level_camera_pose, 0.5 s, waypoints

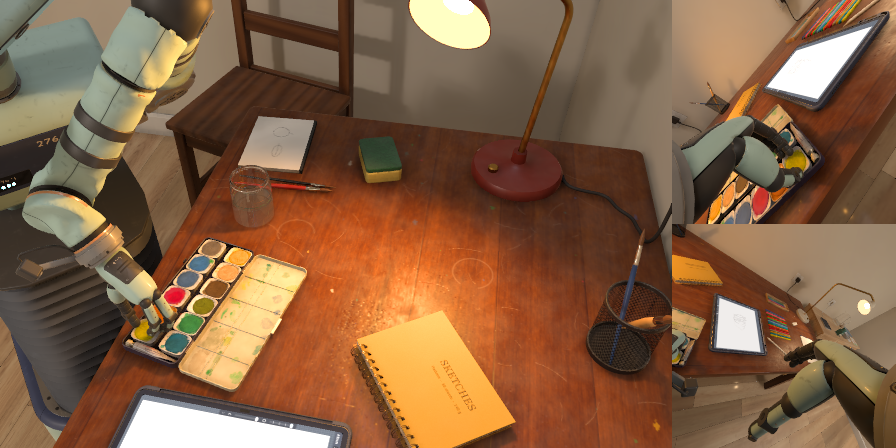R -436 432 442, 0 100 0, 54 0 -84, 81, tips 13 -10 103, 18 89 104, 3 90 105. L -272 687 516, 1 100 -6, -90 3 42, 21, tips 13 -22 104, 17 -51 104, 3 -59 106. Camera 711, -1 69 72, 100 1 0
R391608361500600500554500416081t500500500i500500500m500500500 L432672379501600494410503542021t500500500i500500500m500500500

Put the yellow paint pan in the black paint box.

R391608360500600500554500416081 L432672379501600494410503542034t499506501i501489502m500497499
